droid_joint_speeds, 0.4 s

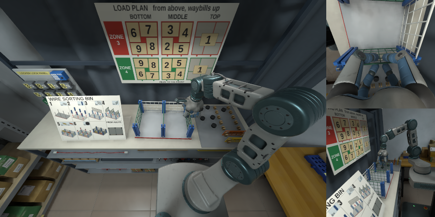R joints 62 -90 4 114 6 56 69, 457 2 991, 12 0 -99, 70 -71 8, 20, tips 0 -20 157, 20 0 157, 0 20 157, -19 0 157. Torso joints 584. Base. Camera 18 165 1552, 65 1 -76, 2 -100 0

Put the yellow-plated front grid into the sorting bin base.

[0.14, 0.10, -0.24, 0.00, -0.04, 0.28, -0.71, 0.86, 0.000, 0.000, 0.000, 0.000, 0.000, 0.000, 0.000, 0.000, 0.000, 0.000, 0.000, 0.000, 0.000, 0.000, 0.000, 0.000]
